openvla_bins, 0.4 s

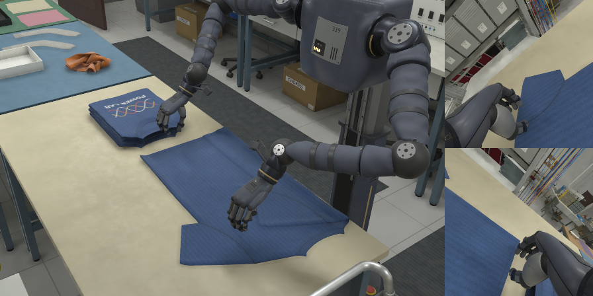R -176 -65 1761, -5 86 50, -82 25 -51, 30, tips 15 24 124, 21 69 125, 4 70 125, -12 69 121, -28 71 109. L 57 198 1348, -5 86 51, 83 -25 50, 30, tips 15 -24 124, 21 -69 125, 4 -70 125, -13 -70 122, -28 -72 109. Base. Camera 1783, 0 -84 -54

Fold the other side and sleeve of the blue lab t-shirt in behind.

87 150 110 134 132 120 80 128 128 128 128 128 128 128 128 128 128 128 128 128 128 128 67 148 112 134 132 122 81 128 128 128 128 128 128 128 128 128 128 128 128 128 128 128 128 128 128
